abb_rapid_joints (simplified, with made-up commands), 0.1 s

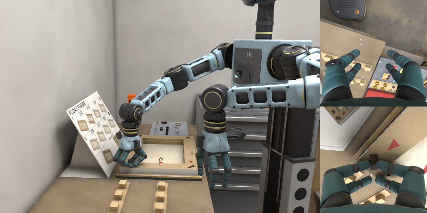R joints 69 2 -93 43 -102 69 16, 565 -33 14, 3 4 -100, -89 -46 -5, 10, tips 19 -13 109, 19 13 109, -19 11 108, -19 -11 108. L joints 64 81 -76 119 -99 82 129, 391 337 136, 0 0 -100, 0 100 0, 59, tips 18 38 131, 19 -38 131, -19 -38 131, -19 38 131. Torso joints 805. Base. Camera 716 1031 503, -24 -95 -22, -97 24 1
T_ROB_R: MoveAbsJ [69.0,2.4,-92.9,43.1,-101.7,69.3,15.7], v10, fine, tool0;
T_ROB_R: g_MoveTo 10.0;
T_ROB_R: Set_thumb [18.6,-13.3,109.2];
T_ROB_R: Set_index [18.6,12.8,108.6];
T_ROB_R: Set_middle [-18.6,10.7,108.4];
T_ROB_R: Set_ring [-18.6,-10.6,108.4];
T_ROB_L: MoveAbsJ [63.7,80.7,-76.1,119.2,-99.4,81.6,128.7], v10, fine, tool0;
T_ROB_L: g_MoveTo 59.2;
T_ROB_L: Set_thumb [18.4,37.7,131.3];
T_ROB_L: Set_index [18.6,-37.8,130.9];
T_ROB_L: Set_middle [-18.6,-37.9,130.8];
T_ROB_L: Set_ring [-18.6,37.9,130.8];
Set_torso [804.8];
Set_base [0.0,0.0,0.0];

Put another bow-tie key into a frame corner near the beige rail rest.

T_ROB_R: g_MoveTo 19.6;
T_ROB_R: Set_thumb [18.6,-16.4,109.2];
T_ROB_R: Set_index [18.6,19.8,109.7];
T_ROB_R: Set_middle [-18.6,15.8,108.5];
T_ROB_R: Set_ring [-18.6,-16.6,109.4];
T_ROB_L: MoveAbsJ [63.7,80.7,-76.1,119.3,-99.4,81.6,128.7], v10, fine, tool0;
T_ROB_L: g_MoveTo 59.6;
T_ROB_L: Set_index [18.6,-38.4,131.0];
T_ROB_L: Set_middle [-18.6,-38.2,130.8];
T_ROB_L: Set_ring [-18.6,38.2,130.9];
Set_base [-0.1,0.0,0.0];
